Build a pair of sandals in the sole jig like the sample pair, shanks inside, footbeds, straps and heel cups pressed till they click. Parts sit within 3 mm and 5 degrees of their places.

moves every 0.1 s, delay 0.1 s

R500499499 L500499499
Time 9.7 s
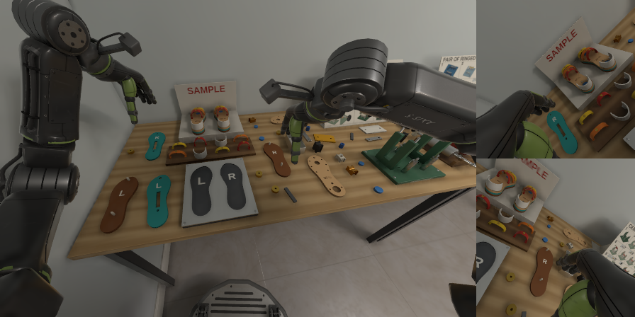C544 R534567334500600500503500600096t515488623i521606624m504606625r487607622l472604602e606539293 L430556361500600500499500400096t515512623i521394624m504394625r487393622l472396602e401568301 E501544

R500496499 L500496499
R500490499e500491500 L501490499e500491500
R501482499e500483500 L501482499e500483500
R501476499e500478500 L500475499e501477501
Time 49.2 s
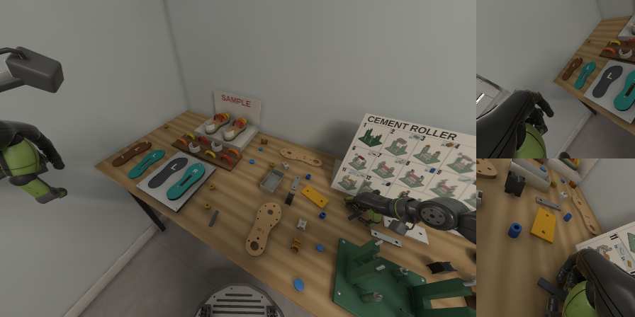C544 R604637318500600500461500592010t517529606i517565608m506544574r490540566l479539560e634553233 L426553293500600500563500422038t515490615i515416616m506456574r490460566l479461559e372525250 E501544

Ri500495500
Rt500502500i500495500
Rt500498500i500495500
Rt500496500i500495500
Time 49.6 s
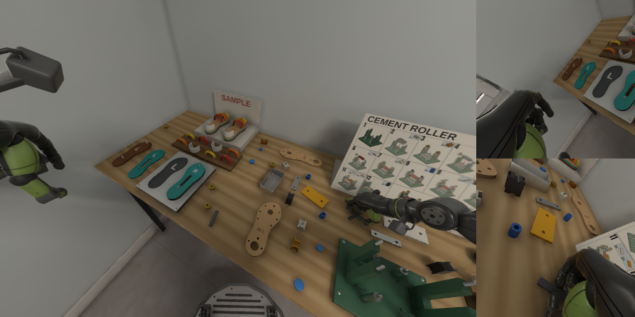C544 R604637318500600500461500592003t517533606i518559608m506544574r490540566l479539560e634553233 L426553293500600500563500422038t515490615i515416616m506456574r490460566l479461559e372525250 E501544

Ri500495500
Ri501495499
Rt500502500i500499499
Rt501506499i501497498m500500497r500500498l500500498
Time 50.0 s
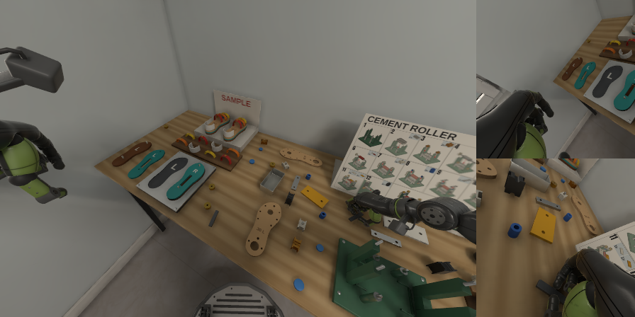C544 R604637318500600500461500592004t517529606i519553608m506543574r490540566l479539560e634553233 L426553293500600500563500422038t515490615i515416616m506456574r490460566l479461559e372525250 E501544

Rt500501500i500499500m499500500r500500501l500500499
Rt501501499i501495498m500500499r500500499
Rt500502498i501493497m500500497r500500497l500500498
Rr500500497l501500497 L500499500
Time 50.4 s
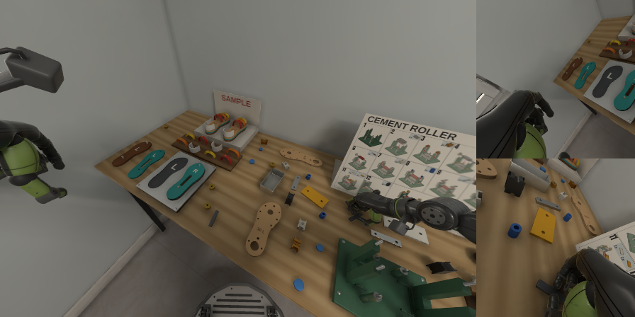C544 R605636318500600500461500592003t517531607i519554608m506543573r490540566l479539559e634553233 L426553293500600500563500422038t515490615i515416616m506456574r490460566l479461559e372525250 E501544

Rt500504498m500500497r500500497
R500499500m500500497r500500497l501501498
R500498500m500500497l501501498
R499490501
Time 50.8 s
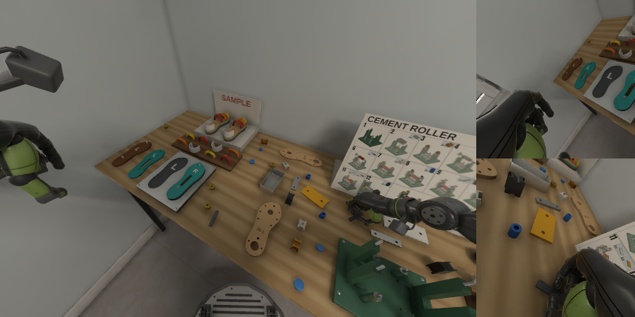C544 R605636318500600500461500592002t518532607i519554609m506544569r490540562l479539556e634553233 L426553293500600500563500422038t515490615i515416616m506456574r490460566l479461559e372525250 E501544

R497477501i501493496m500500497r500500497l500500498
R490467501500496500500
R479462502500491500500
R478469502500491500500m500501498r500501498l500501498
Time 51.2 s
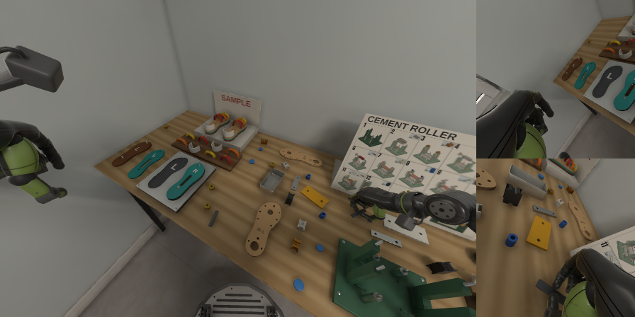C544 R603628318500600500459500591002t518532608i519554609m506544565r490540559l479540553e634551231 L426553293500600500563500422038t515490615i515416616m506456574r490460566l479461559e372525250 E501544

R488485502
hold
Rm500501499r499501499l500501499
hold
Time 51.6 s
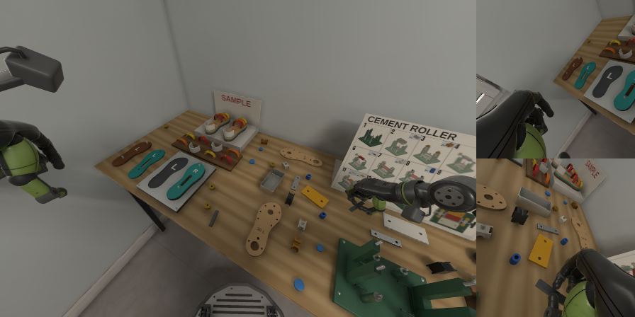C544 R597620319500600500451500587003t518532608i519554609m506545563r491541557l479541551e634551231 L426553293500600500563500422038t515490615i515416616m506456574r490460566l479461559e373525250 E501544

hold
Rr500502499
B501505505
B503514513
B505524521
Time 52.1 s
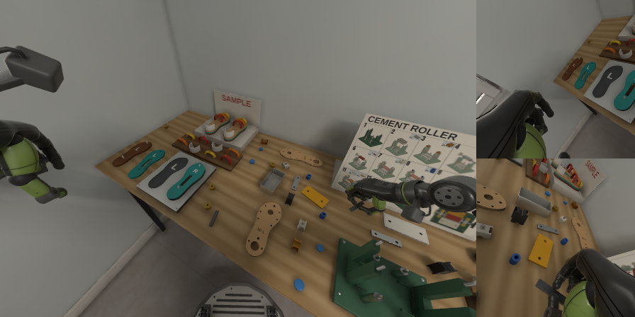C544 R597620319500600500452500587003t518532608i519554609m506546563r490543556l478542551e633551231 L426553293500600500563500422038t515490615i515416616m506456574r490460566l479461559e372525250 E501544

B507534529
B508543537
B509550544
B510556549
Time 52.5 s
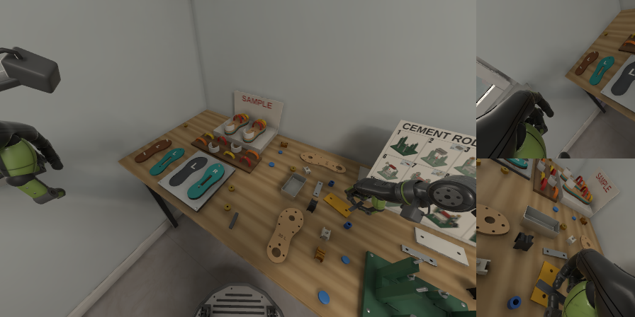C544 R596620319500600500451500587003t518532608i519554609m506546563r490543555l478542550e633551231 L425553293500600500563500422038t515490615i515416616m506456574r490460566l479461559e371526250 E501544

B511559553
B511562555
B511564556
B511564556
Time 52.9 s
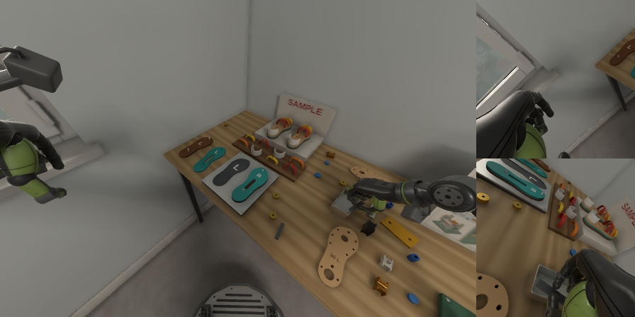C544 R597620319500600500451500587003t518532608i519554609m506546563r490543555l478542550e634551231 L426553293500600500563500422038t515490615i515416616m506456574r490460566l479461559e372525249 E501544

B510562555
Rt499503496 B510558551
B509553547
B508546541
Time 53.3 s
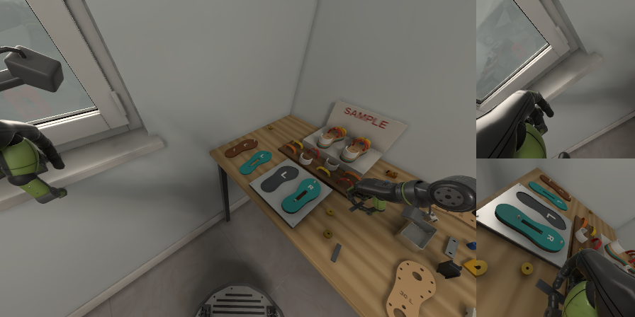C544 R597620319500600499452501587003t518532608i519554609m506546563r490543555l478542550e635551230 L426553293500600500563500422038t515490615i515416616m506456574r490460566l479461559e373525250 E501544

B507539535
B506530527
B505520518
B503510509
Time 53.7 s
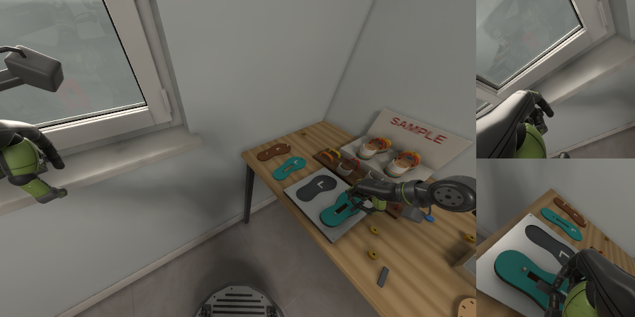C544 R598620319501600500452501587003t517532607i519554609m506546563r490543555l478542550e635551231 L426554293501600500563500422038t515490615i515416616m506456574r490460566l479461559e374525250 E501544

hold
hold
hold
hold
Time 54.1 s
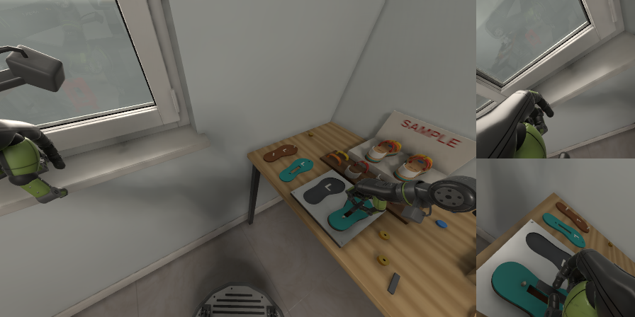C544 R597620319500600500452500588003t517532607i519554609m506546563r490543555l478542550e634551231 L426553293500600500563500422038t515490615i515416616m506456574r490460566l479461559e373525250 E501544

hold
hold
hold
hold
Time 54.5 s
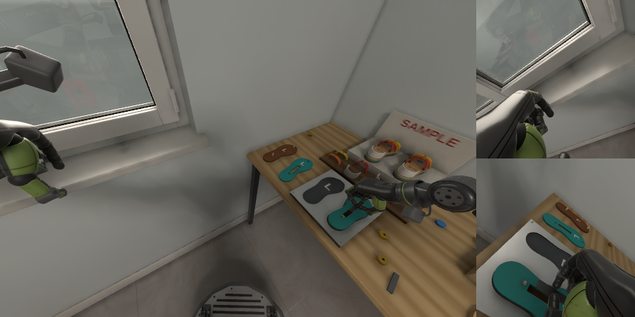C544 R597620319500600500452500587003t517532607i519554609m506546563r490543555l478542550e634551231 L426553293500600500563500422038t515490615i515416616m506456574r490460566l479461559e373525250 E501544

R501507499
R501513499
R500513499
R500509500
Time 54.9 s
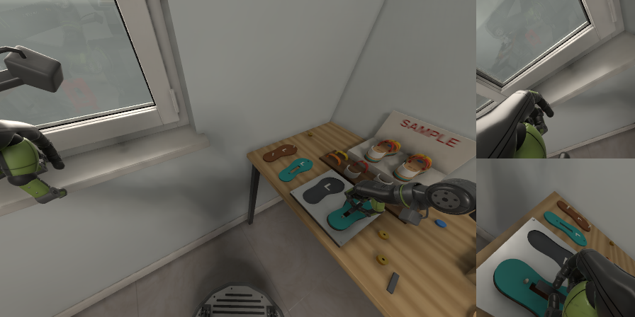C544 R597623319500600500452500587003t517532607i519554609m506546563r490543555l478542550e634552231 L426553293500600500563500422038t515490615i515416616m506456574r490460566l479461559e372525250 E501544

R500505500
hold
hold
Rt499503498i502492495
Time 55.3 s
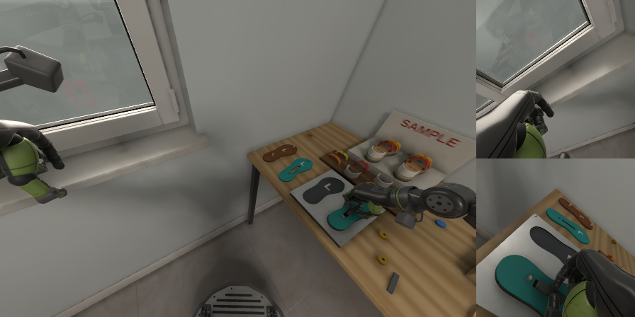C544 R598626319500600500452500587003t517532607i519554609m506546563r490543555l478542550e634552232 L426553293500600500563500422038t515490615i515416616m506456574r490460566l479461559e372525250 E501544

R499500500501500501500
R498503502502501503500
R498507503503501505500
R499507503503501504500
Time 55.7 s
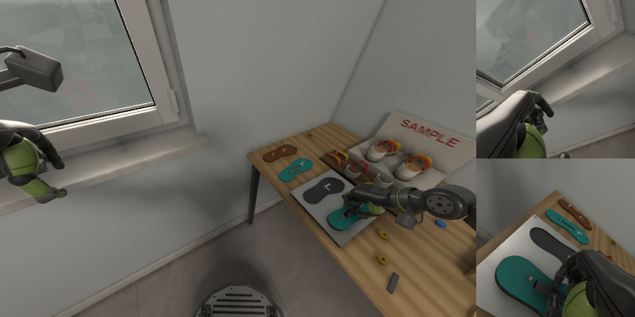C544 R597626319498600501452498588003t517532607i520554609m506546563r490543555l478542550e634552232 L426553293500600500563500422038t515490615i515416616m506456574r490460566l479461559e372525250 E501544

R500504501
R500502500
R499502499
R499501500
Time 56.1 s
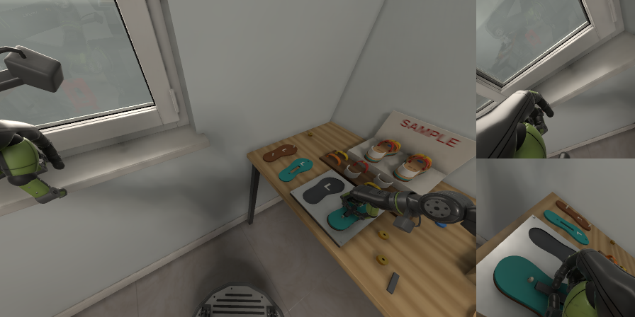C544 R597629320495600504453494588003t517532607i520554609m506546563r490543555l478542550e634552232 L426553293500600500563500422038t515490615i515416616m506456574r490460566l479461559e372525250 E501544

R499501501
R499502501
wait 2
R500501500
R500499500
R500499500500504500500
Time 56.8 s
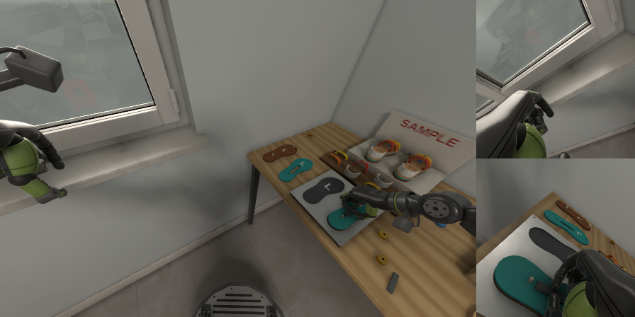C544 R597629320495600504453494588003t517532607i520554609m506546563r490543555l478542550e634553233 L426553293500600500563500422038t515490615i515416616m506456574r490460566l479461559e373525250 E501544

R500499500500507500500
R500500500
R500501500
hold
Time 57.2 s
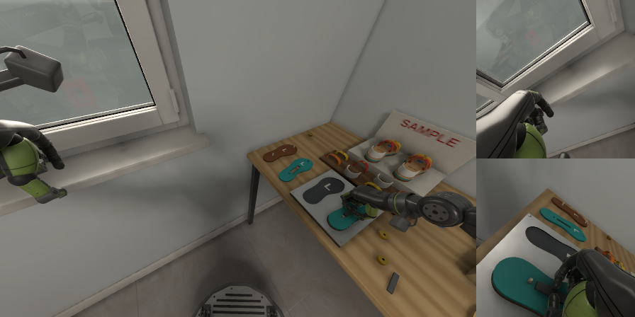C544 R597629320495600504458494591003t517532607i520554609m506546563r490543555l478542550e634552232 L426553293500600500563500422038t515490615i515416616m506456574r490460566l479461559e372525250 E501544

R499502501
hold
R500502500
hold
